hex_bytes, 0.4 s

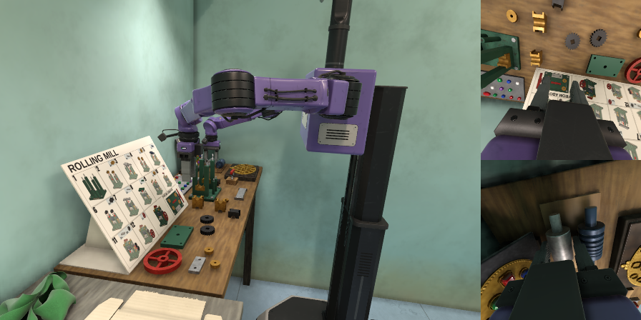R -149 415 1522, 0 100 0, 99 0 -14, 47. L -164 300 903, 0 100 0, -16 0 -99, 41. Base. Camera 452, 1 25 97, 100 -4 0

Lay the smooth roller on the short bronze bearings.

800800800800800800B14800800800800800800907800800800
